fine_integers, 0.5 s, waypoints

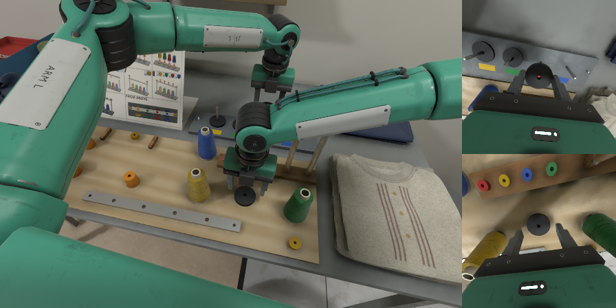R 424 67 55, 0 1 -100, 3 -100 -1, 70. L 687 62 115, -1 1 -100, 5 -100 -1, 57. Base. Head 15 50. Camera 131 37 536, 62 15 -77, 25 -97 1
42357,6718,5532,-31347,-497,45,7015,68688,6220,11522,-31352,-797,103,5667,0,0,0,2575,8678

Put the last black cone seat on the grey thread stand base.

42359,6745,5521,-31318,-409,71,7015,68970,5763,10776,-31371,-777,84,4726,25,12,-9,2550,8661
